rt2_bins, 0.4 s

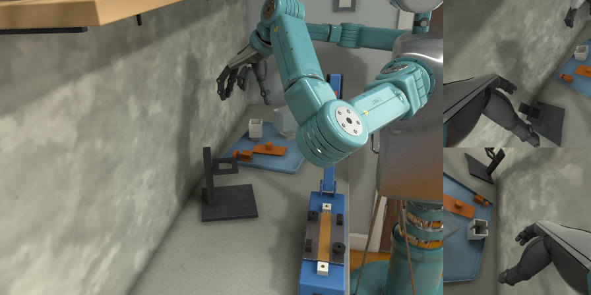R 648 -71 187, 19 -8 -98, 40 92 0, 75, tips 15 2 125, 21 92 125, 4 92 125. L 406 375 316, 0 0 -100, -100 0 0, 96, tips 15 12 123, 21 -106 124, 4 -106 125. Base. Camera -49 1110 619, 53 -72 -45, -82 -56 -7

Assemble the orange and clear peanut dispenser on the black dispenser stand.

0 127 119 92 123 117 187 54 128 128 128 128 128 128 128 128 128 128 128 128 128 128 128 0 128 128 128 128 128 128 128 128 128 128 128 128
